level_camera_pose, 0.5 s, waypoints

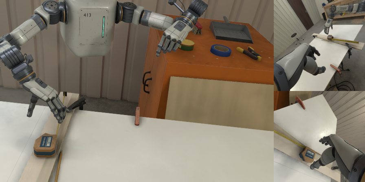R -237 621 770, -1 98 -22, 100 0 -2, 94, tips 16 -8 124, 20 101 126, 4 101 126, -13 102 122, -28 101 104. L 156 452 1029, -26 96 3, 53 12 84, 30, tips 15 -15 125, 15 -78 126, 7 -44 74, -10 -40 66, -22 -39 60. Camera 797, 7 53 84, 99 -12 0
R441655443499598478600500498094t500500500i500500500m500500500r500500500l500500500 L539613507474596503553512584030t500500500i500500500m500500500r500500500l500500500

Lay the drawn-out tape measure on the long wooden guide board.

R440654444499598479600500498094i500500501l500500499
